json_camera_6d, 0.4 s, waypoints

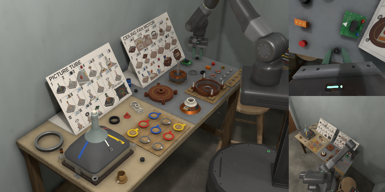R 321 -241 2374, 1 82 58, -95 -17 25, 31. Base. Camera 1198, 0 -81 -58
{"arm": {"position": [0.321, -0.241, 2.374], "rotation": [-0.303, 0.551, -0.778, -0.953, -0.169, 0.251], "gripper": 0.031}, "base": [0.000, 0.000, 0.000]}

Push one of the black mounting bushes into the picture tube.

{"arm": {"position": [0.322, -0.241, 2.374], "rotation": [-0.302, 0.555, -0.775, -0.953, -0.169, 0.250], "gripper": 0.000}, "base": [0.000, 0.000, 0.000]}
